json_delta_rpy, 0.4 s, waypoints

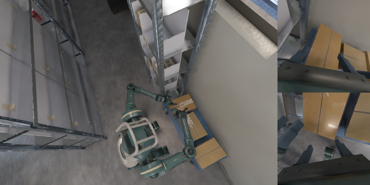R 435 141 219, -10 36 -93, 38 -85 -37, 75. L 482 265 225, 68 -17 -71, 6 -95 29, 98. Base. Camera 210 -124 1619, -2 42 -91, 91 -36 -19

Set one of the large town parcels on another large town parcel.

{"right": {"position": {"x": -0.7, "y": 0.2, "z": 0.4}, "rotation": {"roll": 0.0, "pitch": -0.1, "yaw": 0.0}}, "left": {"position": {"x": -0.2, "y": 0.6, "z": 0.6}, "rotation": {"roll": 0.0, "pitch": 0.1, "yaw": 0.0}}, "base": {"forward": 17.7, "left": -5.1, "turn_left": 0.1}}
